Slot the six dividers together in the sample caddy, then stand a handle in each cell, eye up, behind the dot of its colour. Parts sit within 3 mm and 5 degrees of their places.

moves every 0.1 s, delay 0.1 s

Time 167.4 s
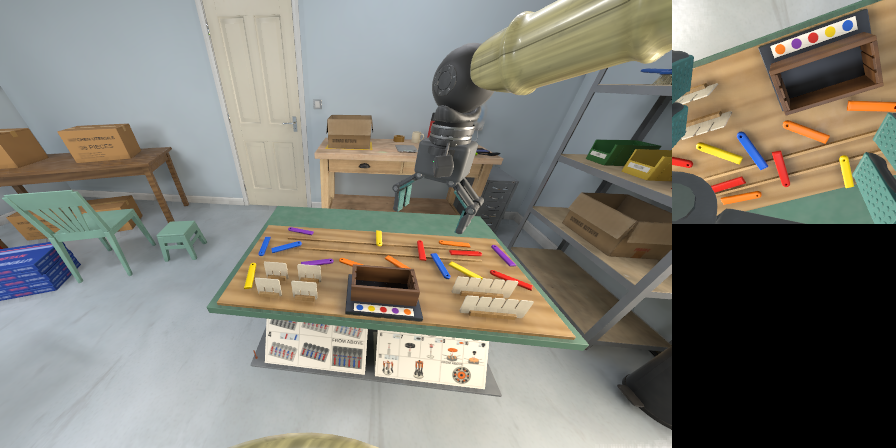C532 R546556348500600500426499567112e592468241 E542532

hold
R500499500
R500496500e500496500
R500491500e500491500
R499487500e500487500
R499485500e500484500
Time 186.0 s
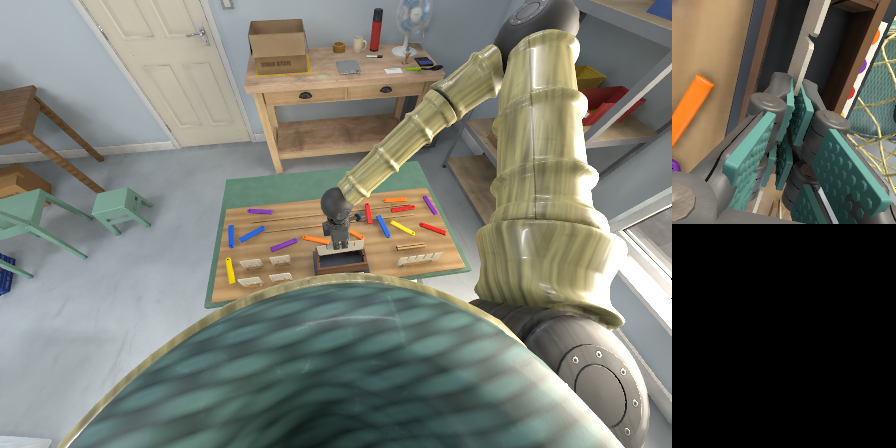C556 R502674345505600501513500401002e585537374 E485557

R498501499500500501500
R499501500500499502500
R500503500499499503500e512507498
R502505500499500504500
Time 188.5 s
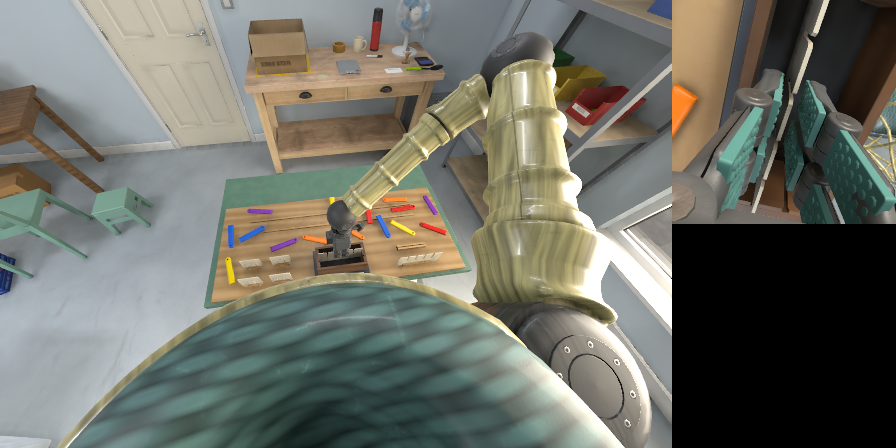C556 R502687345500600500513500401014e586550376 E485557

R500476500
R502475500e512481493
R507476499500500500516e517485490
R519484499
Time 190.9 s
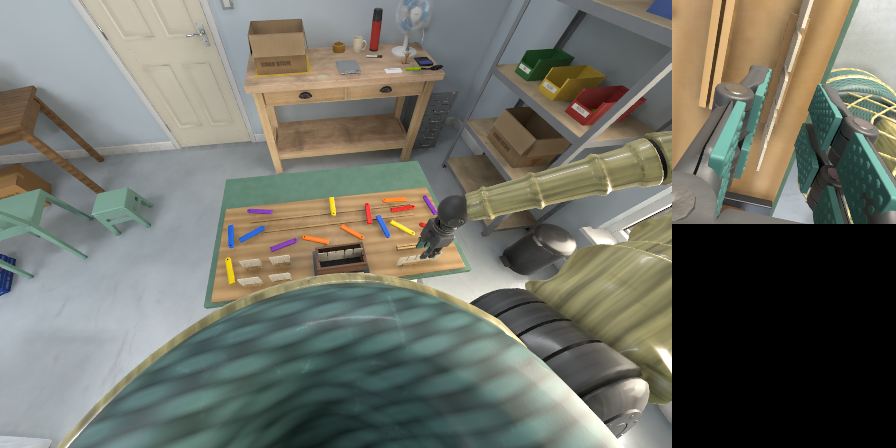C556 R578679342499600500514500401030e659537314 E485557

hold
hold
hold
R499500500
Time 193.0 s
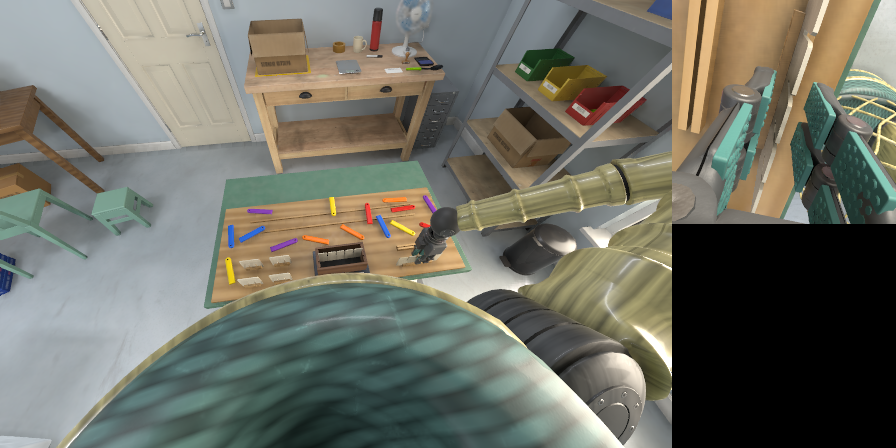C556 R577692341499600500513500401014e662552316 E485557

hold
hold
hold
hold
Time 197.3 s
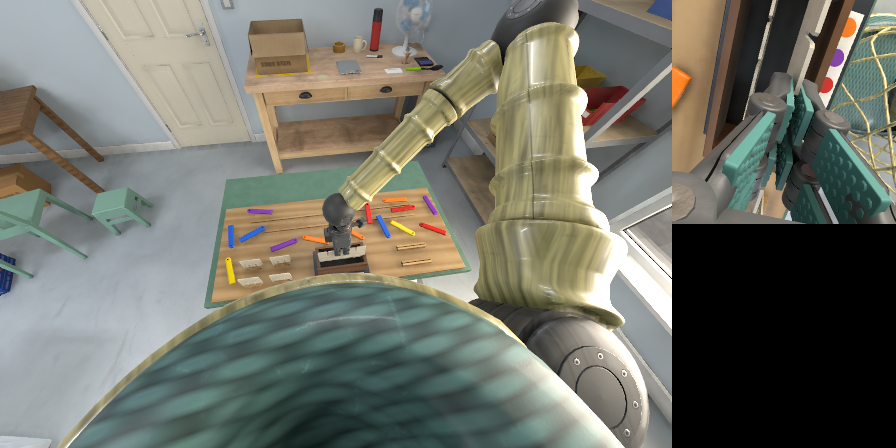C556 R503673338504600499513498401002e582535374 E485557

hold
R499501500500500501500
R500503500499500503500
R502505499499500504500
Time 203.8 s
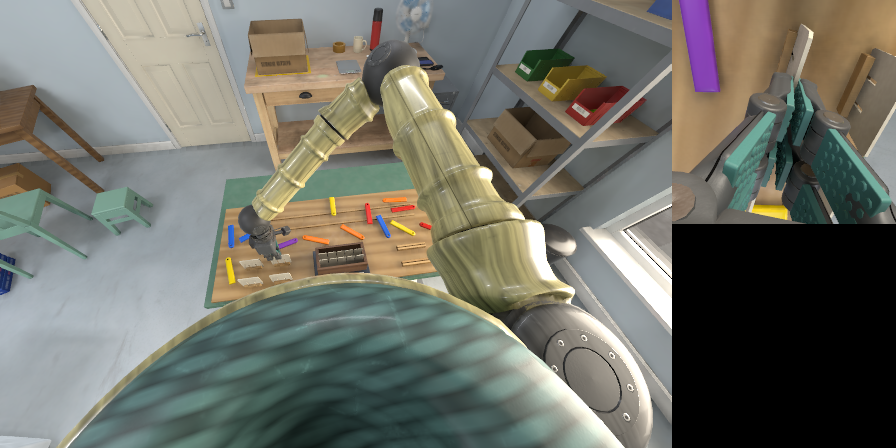C556 R441686341500600500513500401002e526553380 E485557

R516477502499513499500
R528483502498523499500
R539484503498533499500e543488502
R548482504498539499500e555488501
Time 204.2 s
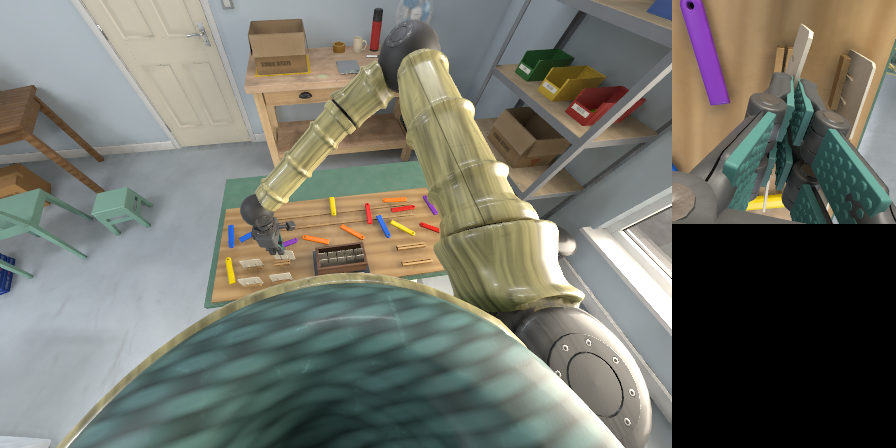C556 R448676341500600499493499400002e535546380 E485557

R552481504497542498500e560487498
R552480505497544498500e561487494
R551481505498545497500e561487491
R549482504498543496500e559489489
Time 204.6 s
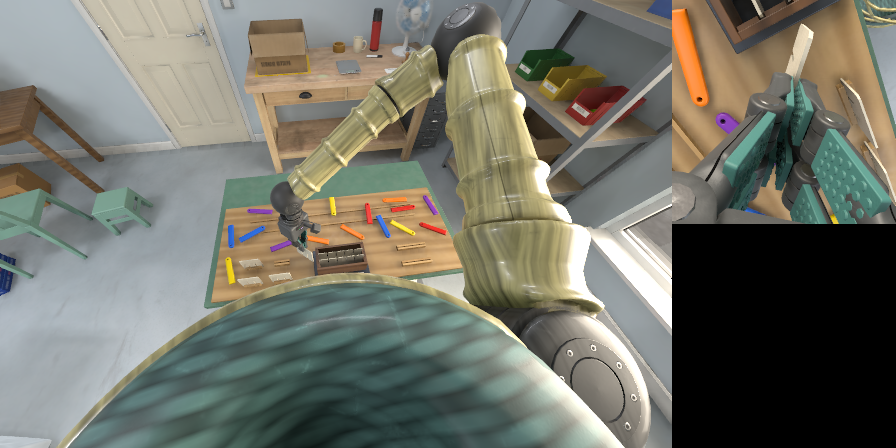C556 R470668343500600495436496424002e561540379 E485557

R541488503498540496500e548493489
R531496503498534497500e535497491
R518505502498524497500e518503496
R507510501499514498500e504506500
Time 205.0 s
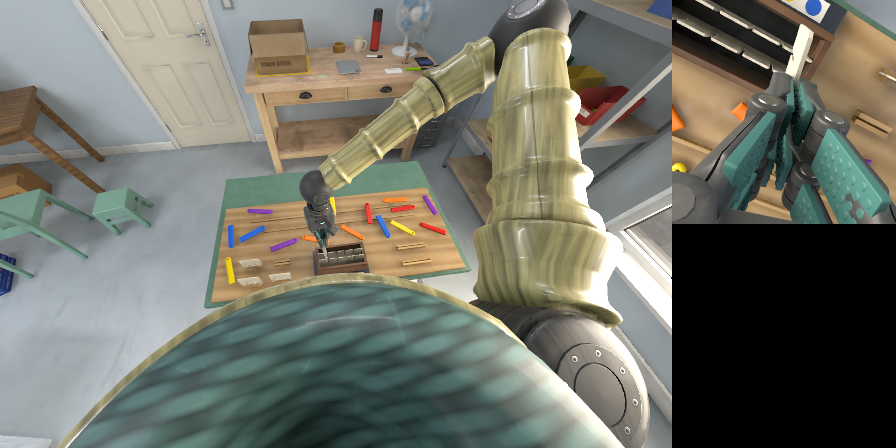C556 R487663345500600492404498473002e582537374 E485557

R501508500500507499500e500505502
hold
hold
hold
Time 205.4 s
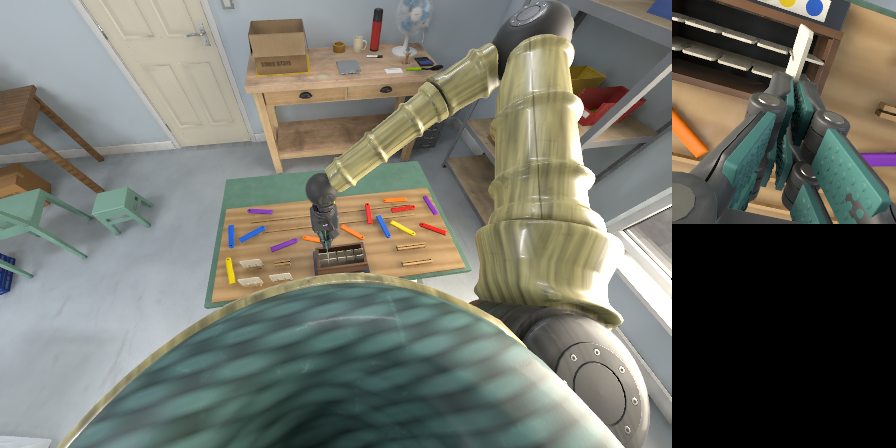C556 R490666345501600491401500487002e584539374 E485557

R500503501
R500506501
R500510500
R500512500
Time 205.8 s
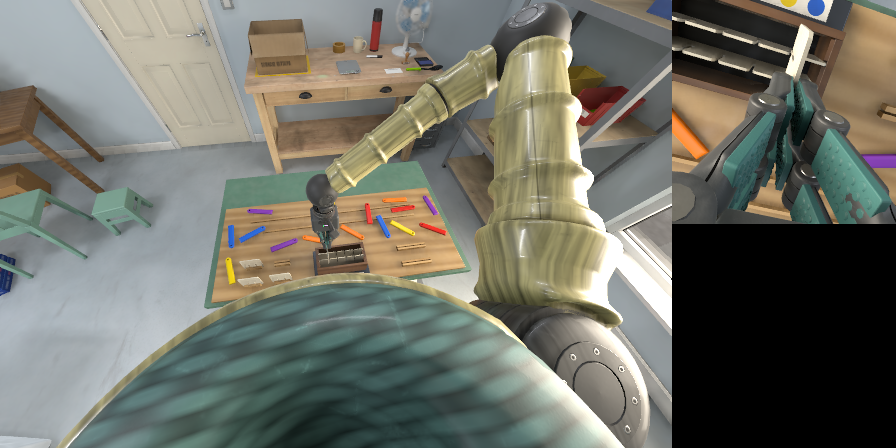C556 R490667345501600491401499487002e584540375 E485557

R500509501
R500504501
R500501500501500501500
R500500499503500501500
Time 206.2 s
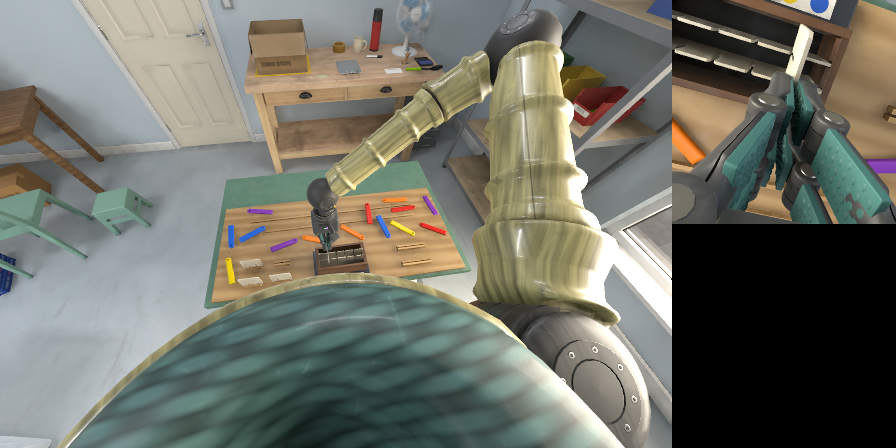C556 R490671345501600491401499487002e583542376 E485557

R500501497505500501500
R500503496506500501500
R500508497505500500500e497507503
R500513498e496511504
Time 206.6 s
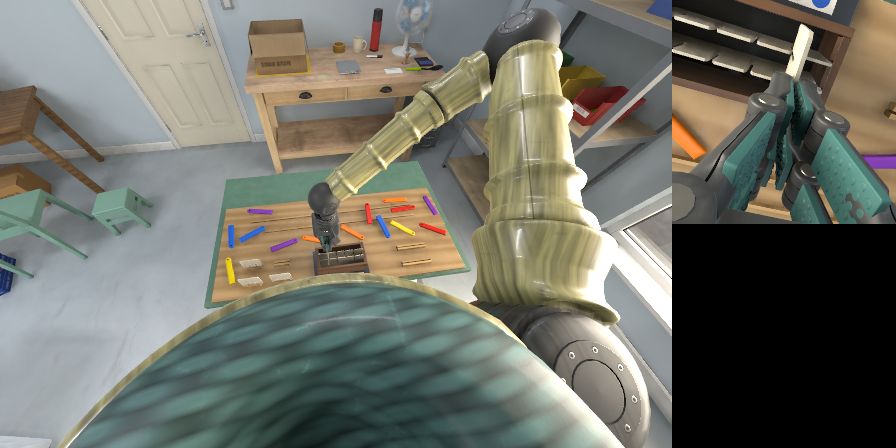C556 R490672345499600497401499487002e582542376 E485557

R500519499501500500500e495514505
R500522500
R500522499
R499519499
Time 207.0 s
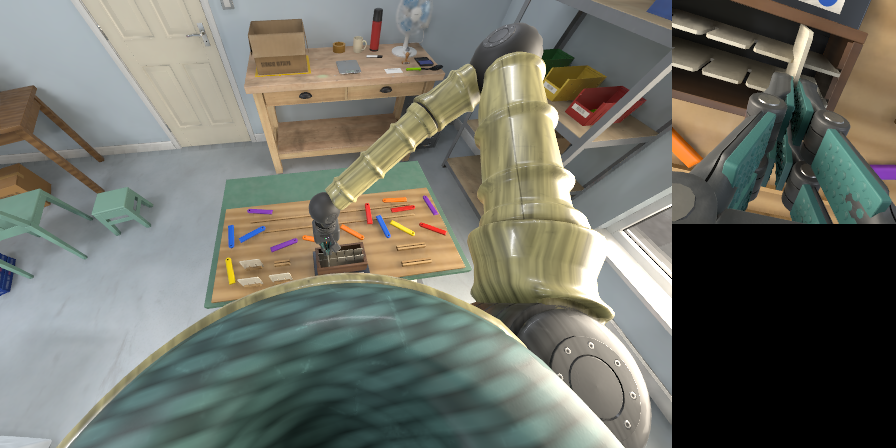C556 R490679344499600500401499487002e579548378 E485557

R499513499
R500506500
R500502500
hold
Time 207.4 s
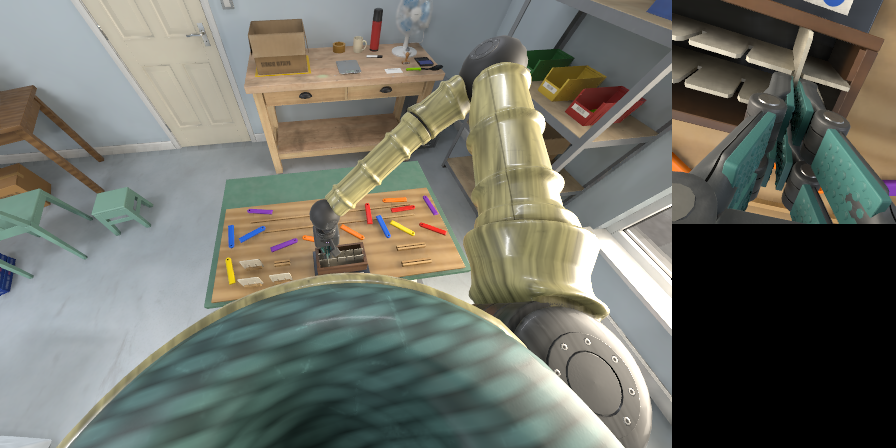C556 R490685344499600500401499487002e577552379 E485557

hold
R500501499500500500510
R500501499500500500508
hold
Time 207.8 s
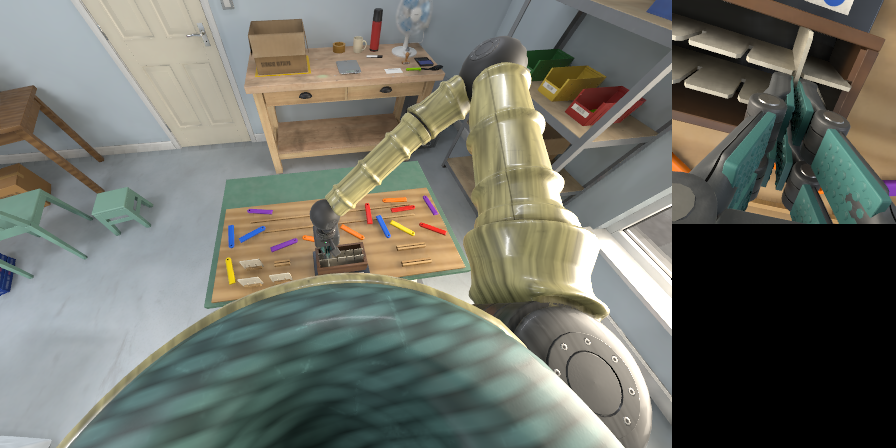C556 R490686344499600500401499487003e577552379 E485557

R500500500
hold
hold
R500494500
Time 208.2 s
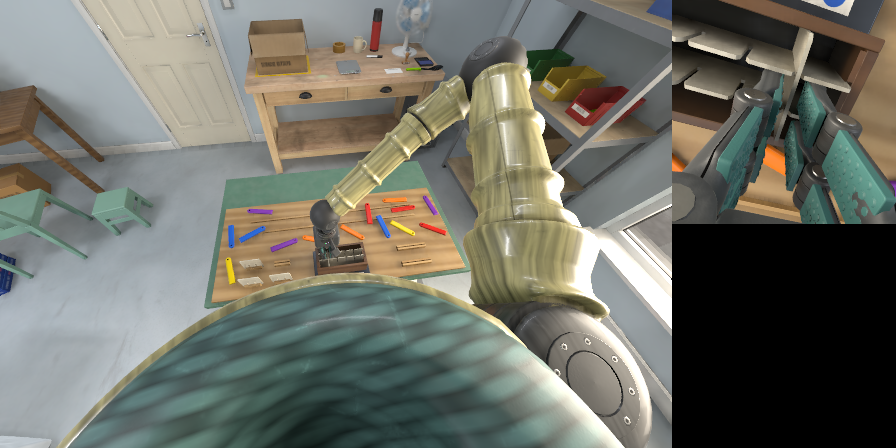C556 R490686344499600500401499487014e577552379 E485557

R499488500500499500500
R496486498500496500500e500491498
R491489496500492500516
R482493492500484500500
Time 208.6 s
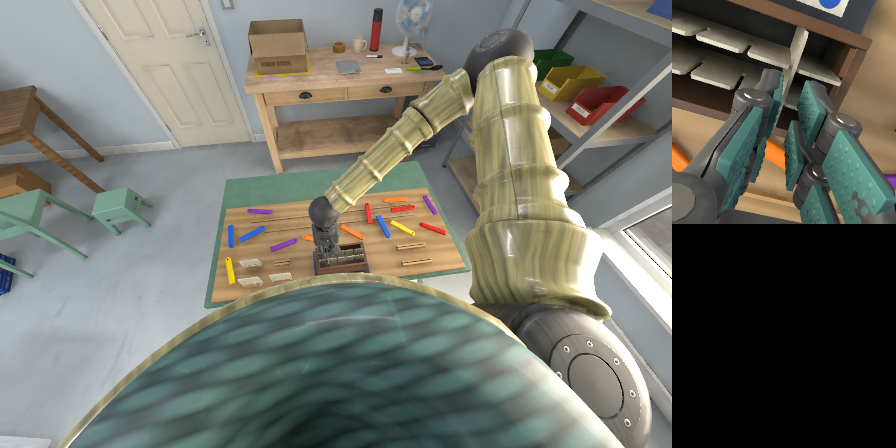C556 R489681343499600500402499482015e577549379 E485557

R472497488500474500500
R463499484500466499500e448493506
R458499482500461499500e443493504
R457499481500458500500e440491500
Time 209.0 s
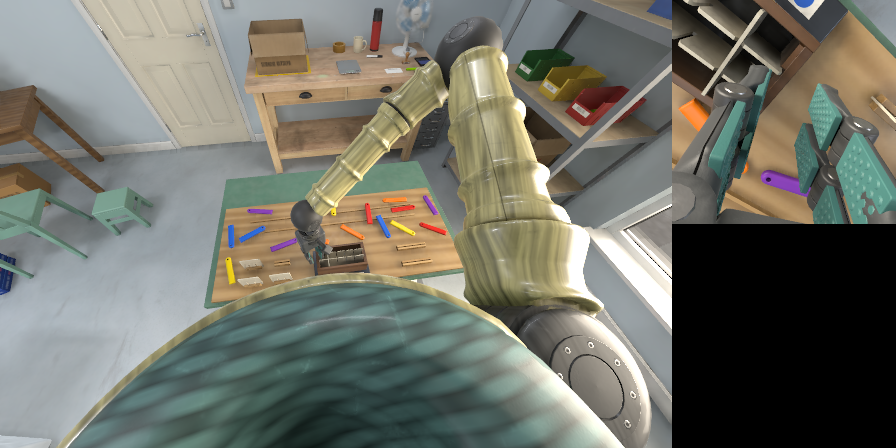C556 R476680338500600500418500443030e562546380 E485557

R457499481500458500500e440491497
R456498481500458500500e444492495
R457498481500458500500e446494492
R461499482500462501500e453495491
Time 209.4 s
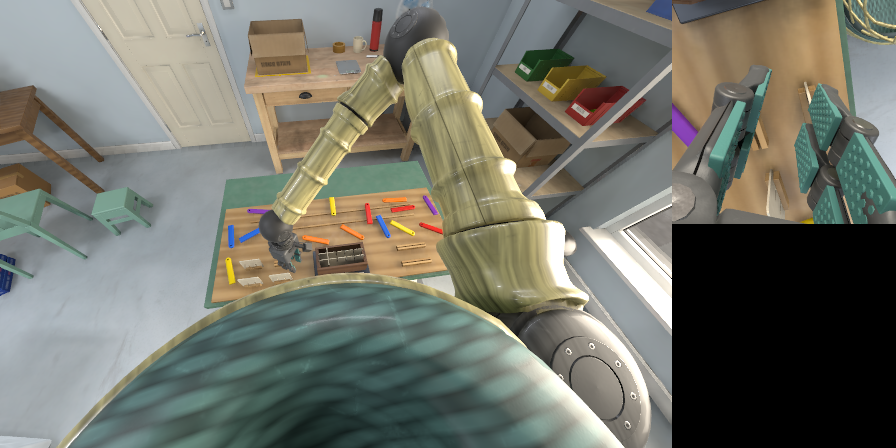C556 R457679330500600500468500405030e535542379 E485557

R466499485500468501500e461497491
R477499489500477500500e475499494
R487499494500486500500
R494500497500493501500
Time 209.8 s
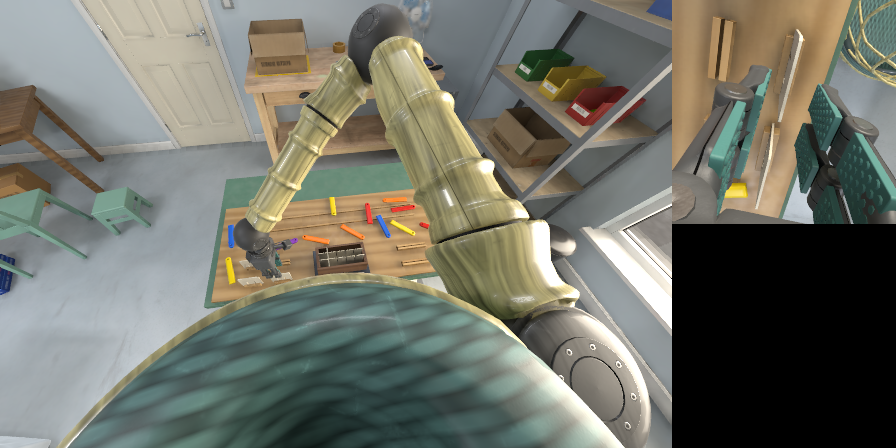C556 R445678324500600500510500401030e518540375 E485557

hold
hold
hold
R500505500
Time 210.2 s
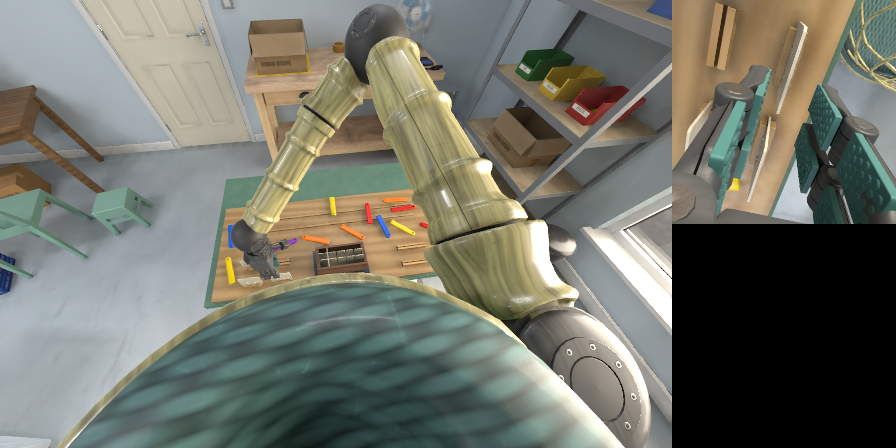C556 R444679324499600500514500401030e516540375 E485557

R500511500
R500518500
R500522500e495518503
R500518500
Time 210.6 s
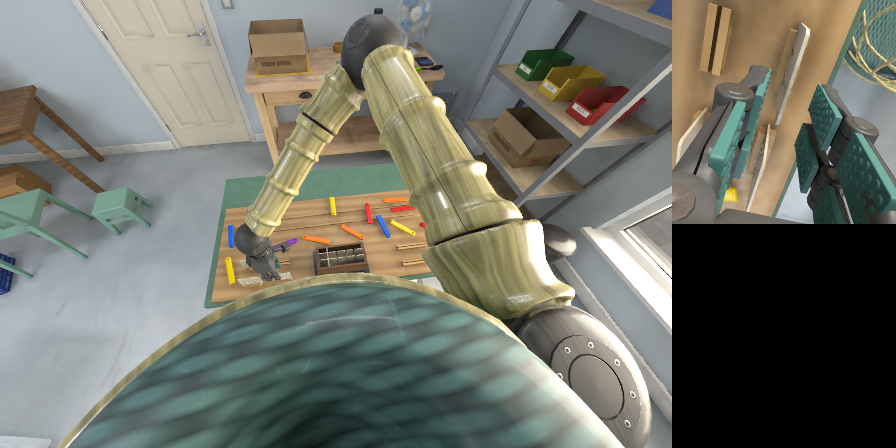C556 R444684324499600500514500401030e514543375 E485557

R500510500
hold
R500500499
R500500499500501500470
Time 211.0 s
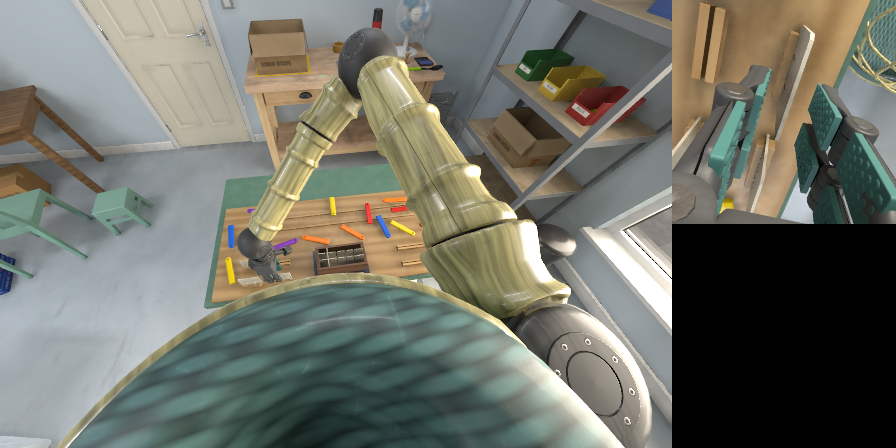C556 R444689324499600500514500401030e513548376 E485557

hold
hold
hold
hold
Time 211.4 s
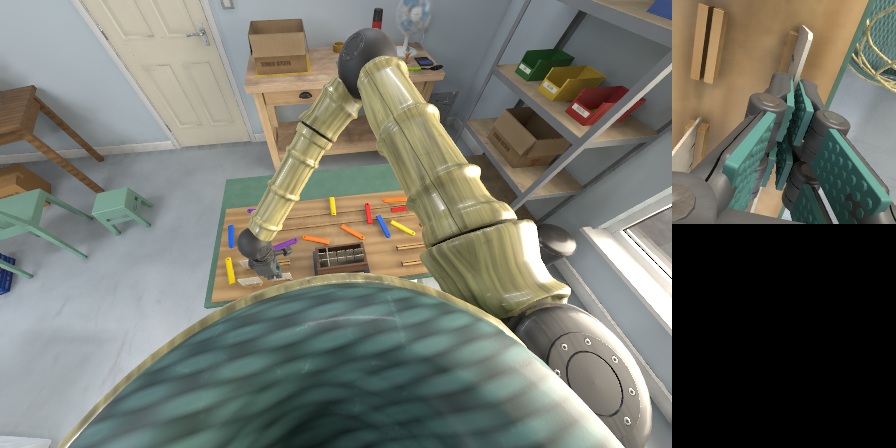C556 R444689323499600500513500401002e513548376 E485557

hold
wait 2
R500493500
R500485500
R500476500e507482498
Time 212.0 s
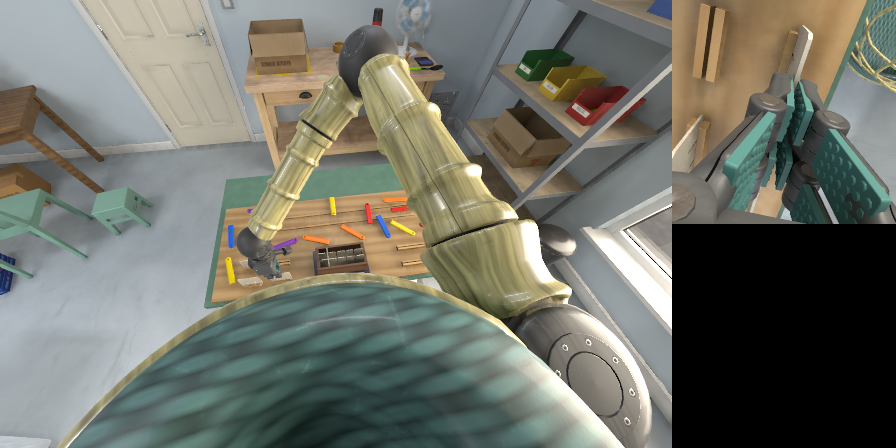C556 R444687324499600500513500401002e513547376 E485557

R501470500500499499500e512478499
R505469501499496499500
R511471503499492500500
R524478506499483500500
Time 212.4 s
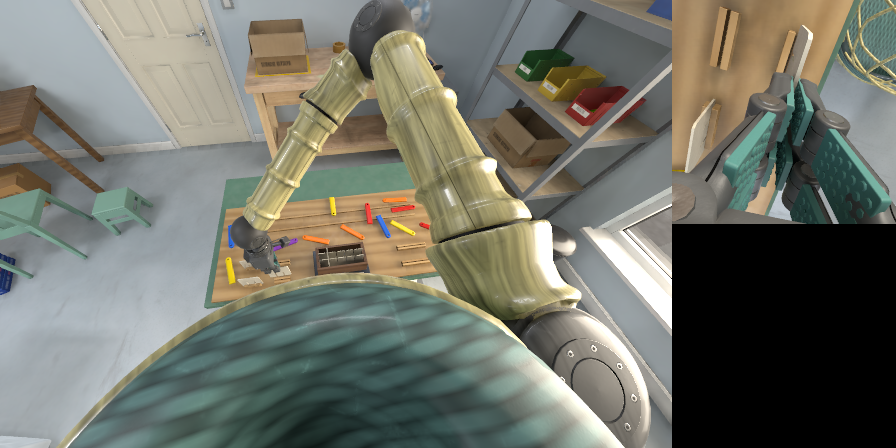C556 R445674324500600499517499402002e518538375 E485557

R536485510498474500500e539482502
R546489513498466500500e549484503
R553489515498461500500e556483501
R555489515498459500500e556481497
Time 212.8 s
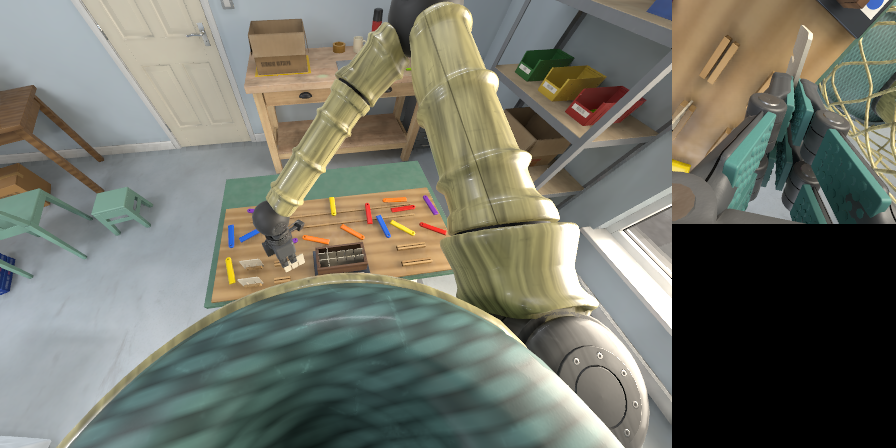C556 R462667328499600497557498418002e534529375 E485557

R552489514498461500500e555482494
R549490513498462500500e553484492
R547490513497463501500e551485489
R543493512497465501500e548489489
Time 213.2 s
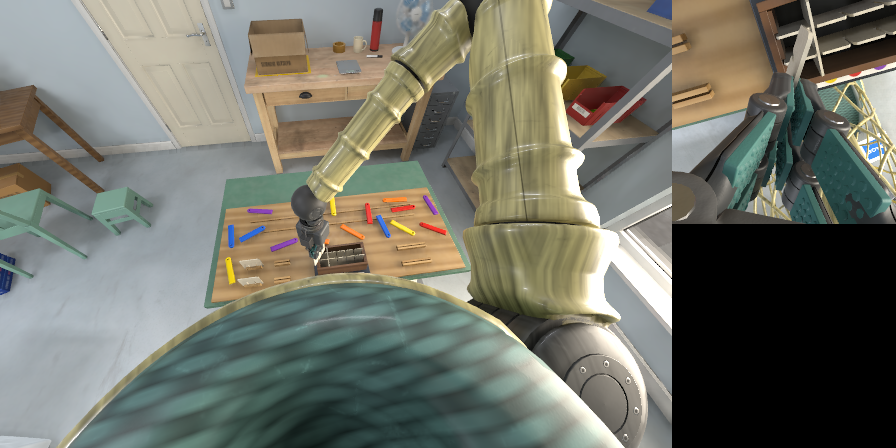C556 R484663335500600494593498463002e560521373 E485557

R537498510498466501500e540495491
R526504507499472501500
R513509504499482501500
R503510502499490500500
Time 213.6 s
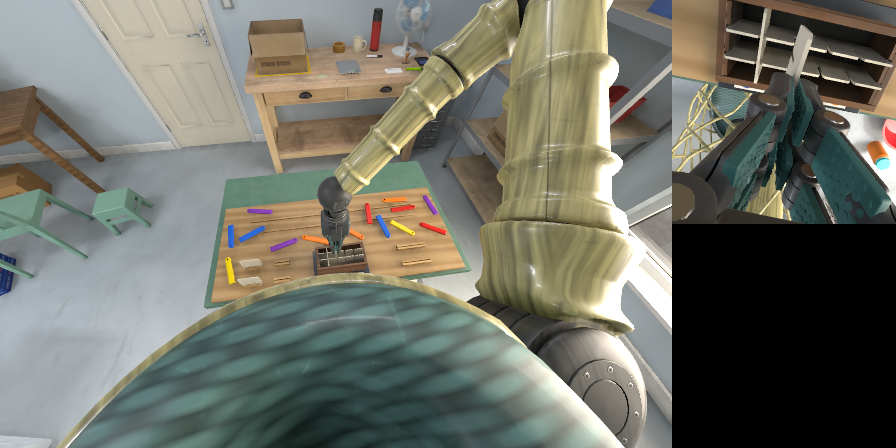C556 R498663338500600491600501508002e577519369 E485557

R500505501
hold
hold
hold
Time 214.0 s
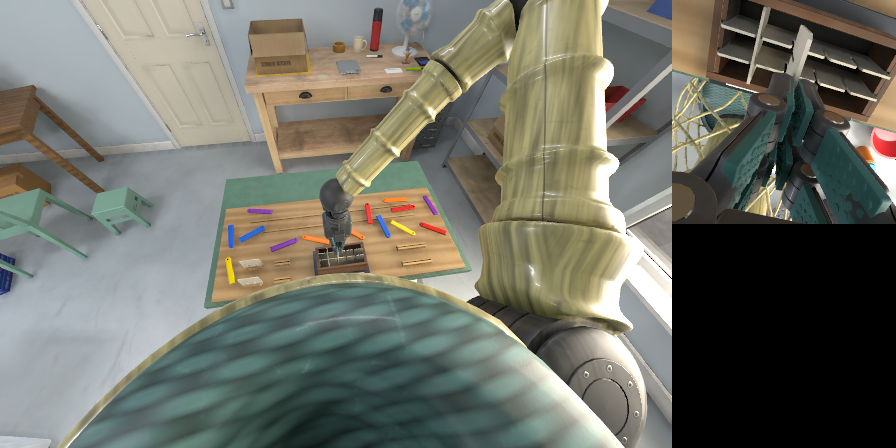C556 R499665339501600491599500513002e577520370 E485557

R499504500
R498507499
R499511499
R500512500e496511505
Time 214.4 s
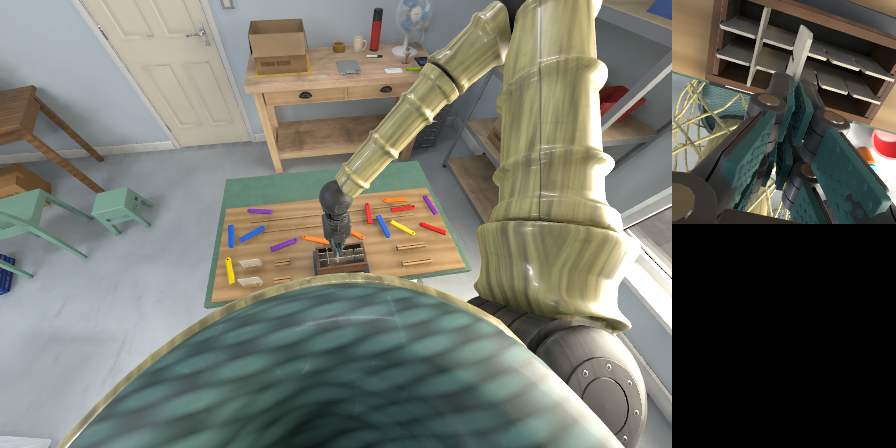C556 R499667338501600491599500513002e576521370 E485557

R500508501e500509504
R500504501
R500502500502500500500
R500501499503500500500
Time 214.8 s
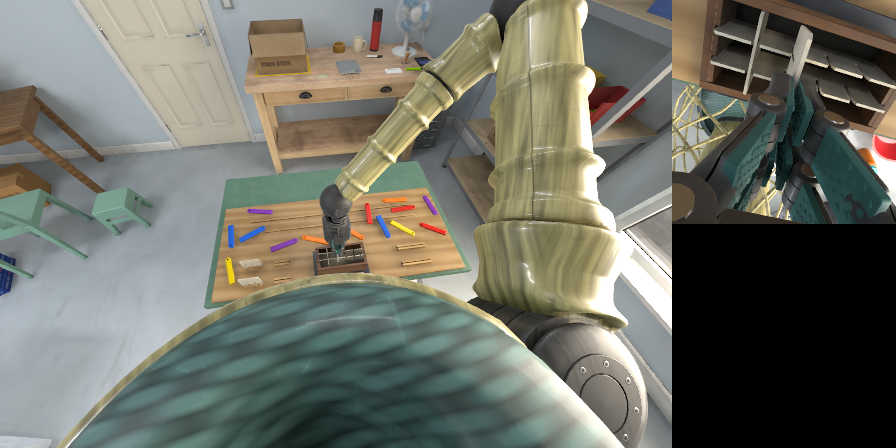C556 R499670339501600491599500513002e575525372 E485557

R500502497505500501500
R500505496506500501500
R500509497504500501500
R500513498502500500500
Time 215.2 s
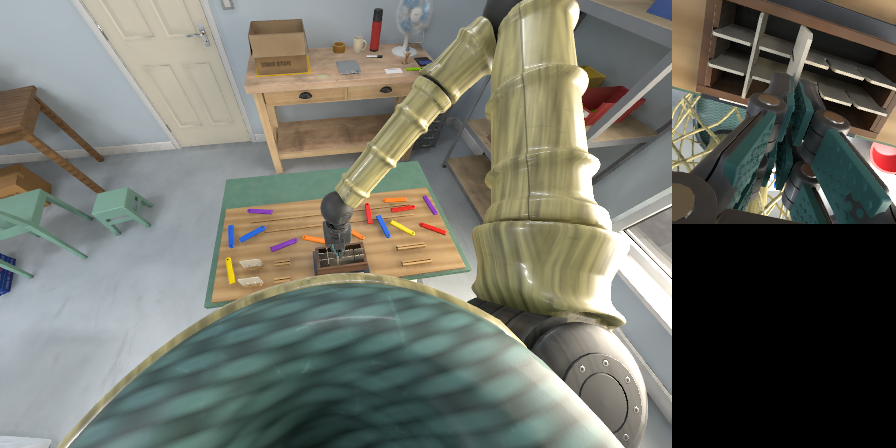C556 R499672338500600498599500513002e573525373 E485557

R500519499501500500500
R500523499
R499522499e497523508
R499518499
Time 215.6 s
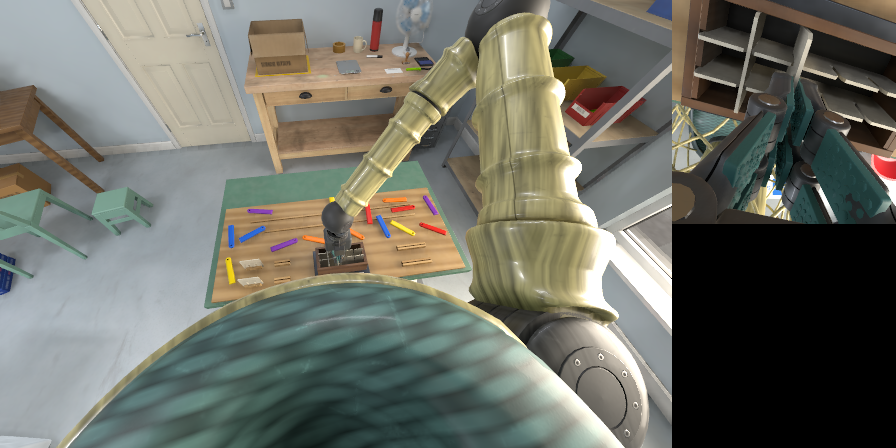C556 R499681337500600499599500513002e570532376 E485557

R500512499
R500507500
hold
hold
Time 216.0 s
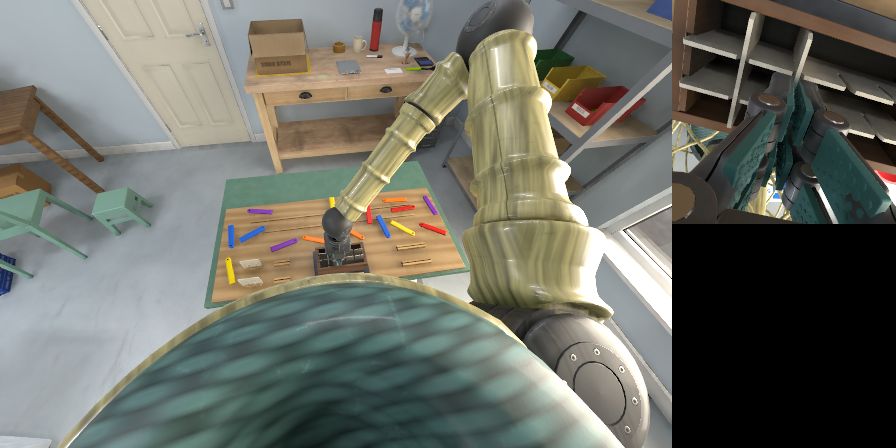C556 R499685337500600499599500513002e569538378 E485557

R500501500500500500510
R500501500500500500508
hold
hold
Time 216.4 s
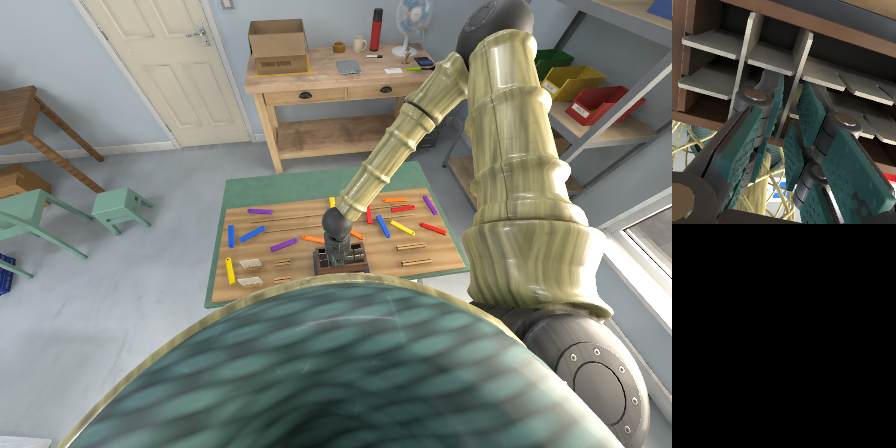C556 R499686337500600499599500513014e569538378 E485557

hold
hold
hold
R499494499
R499487499
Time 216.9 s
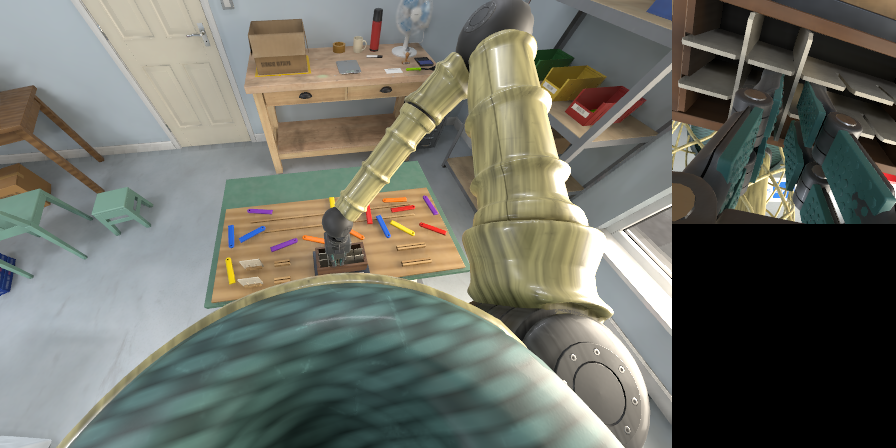C556 R499686337500600499599500513014e569538378 E485557

R500481500e505484494
R499479500500501500516e506482493
R491479499500504500500e499484495
R481481500500509500500e490489497
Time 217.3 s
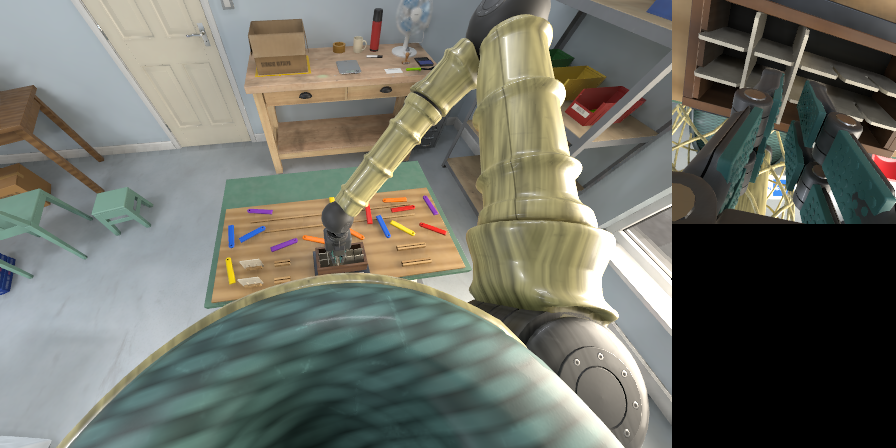C556 R499678337499600499599501513017e571532375 E485557

R466490500500518500500e476501503
R452499500500525500500e466514509
R443504499500529500500e456521510
R438505500500532500500e453522509
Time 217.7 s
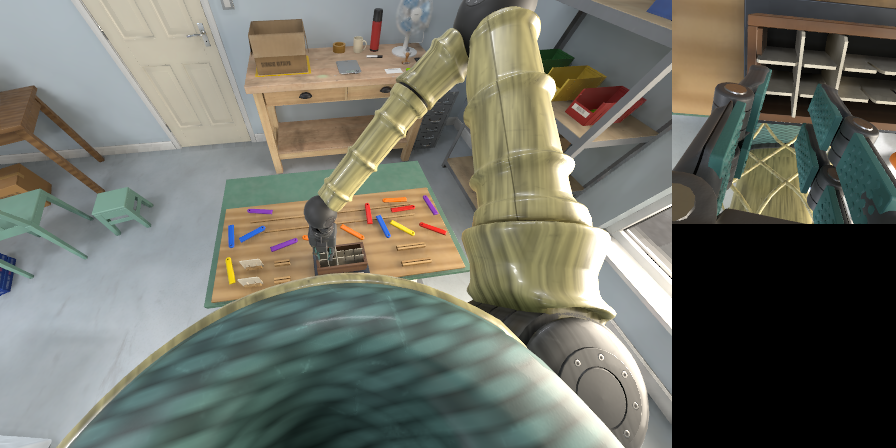C556 R485673337500600500599500488030e561532377 E485557

R436504499500534500500e451522506
R436504499500534501500e451520503
R437505499500533501500e453520501
R436505500500533501500e452520498
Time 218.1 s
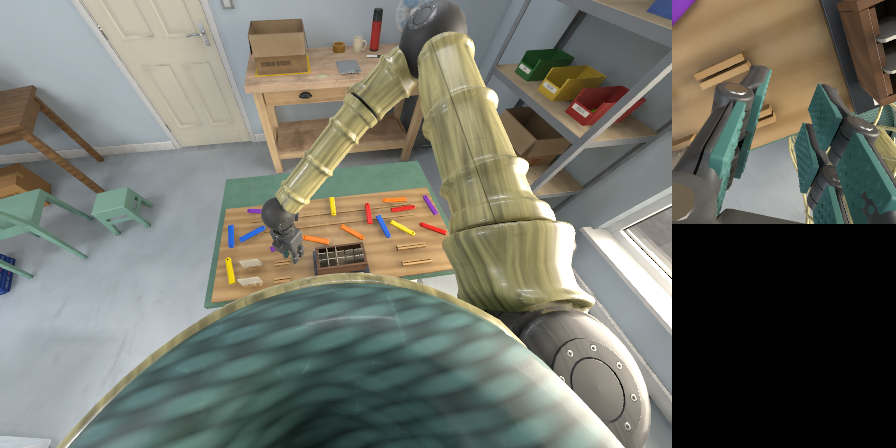C556 R458675337500600499581499442030e539541379 E485557

R436505500501534500500e452519496
R437504499501533501500e452518493
R443504500501530501500e458515492
R452504500500526501500e463513491
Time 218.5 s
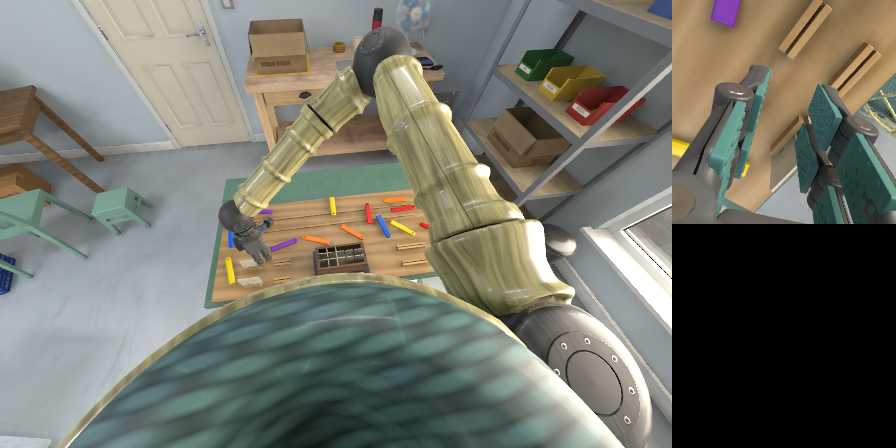C556 R430678337501600499543499410030e518549377 E485557

R467503500500518501500e474510493
R480501501501511501500e486505496
R491500501501505501500
hold
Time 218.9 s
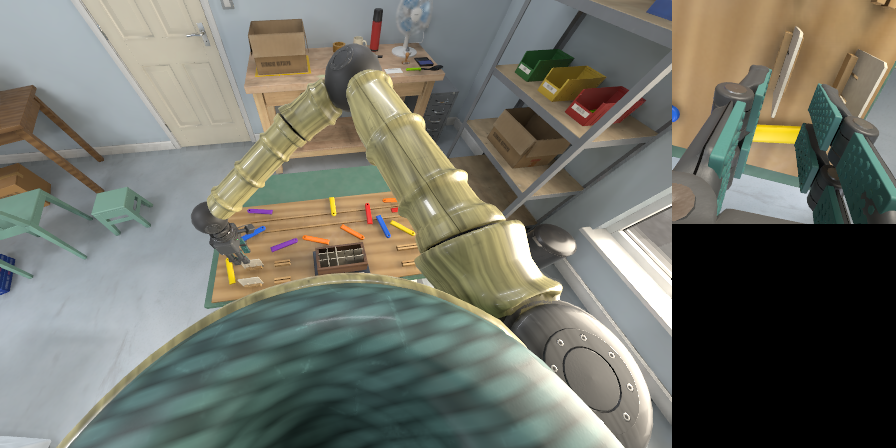C556 R415679337500600499514499401030e506554374 E485557

hold
R500500500500500500500
R500500500
R500501500
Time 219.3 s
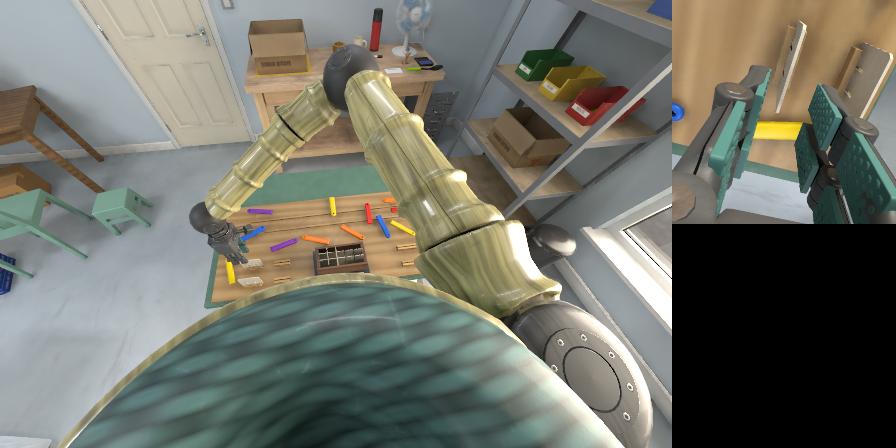C556 R414679337500600500513500401030e505554374 E485557

R500505500
R500511500
R500518500
R500523500e495517500
